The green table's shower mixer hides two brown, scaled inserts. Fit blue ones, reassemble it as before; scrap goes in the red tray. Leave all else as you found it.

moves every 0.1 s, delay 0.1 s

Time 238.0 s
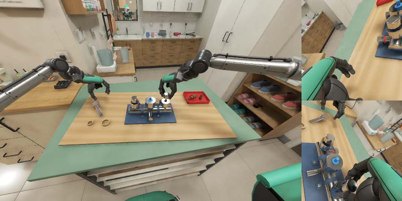C541 R520579353500600501430499571022t514526624i526562625m506564625r490542556l478542551e607523289 L426590364500600500435500424056t515489625i524418626m506418626r490460566l478461560e389554267 E489536

L472526503
L485520501
L494510500
hold
L500499500500500500500
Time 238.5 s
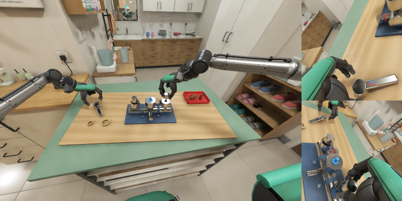C541 R520579353500600501430499571022t514526624i526562625m506564625r490542556l478542551e607523289 L416600366500600500434500425056t515489625i524418626m506418626r490460566l478461560e389557266 E489536

Rt506535485r500501499
R500500500
R500501500499500500500
R500503499
R500504499499500500500
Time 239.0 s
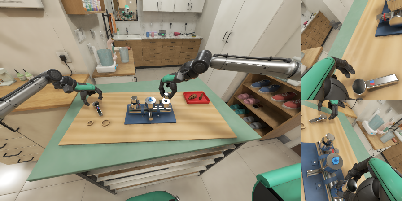C541 R520580353500600500430500571022t515526624i526562625m506564625r490543556l478542551e607523289 L416600366500600500434500425056t515489625i524418626m506418626r490460566l478461560e389557266 E489536

R500505499
R500504500
R500504500t506535486i495480492
R500504500
R500505500
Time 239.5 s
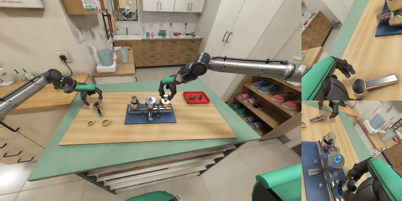C541 R520582353500600500430500571022t515526624i526562625m506564625r490543556l478542551e607523289 L416600366500600500434500425056t515489625i524418626m506418626r490460566l478461560e389557266 E489536

R500506499
R500507499
R499505499
hold
hold
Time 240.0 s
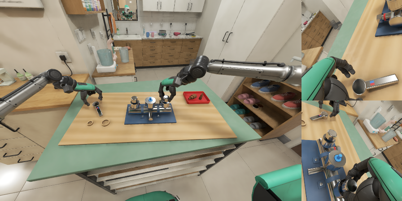C541 R520584353500600500430500571022t515526624i526562625m506564625r490543556l478542551e606524290 L416600366500600500434500425056t515489625i524418626m506418626r490460566l478461560e389557266 E489536

hold
R500503498
R500506498
R500509498
R500510499
R500510499i495479492m500485494
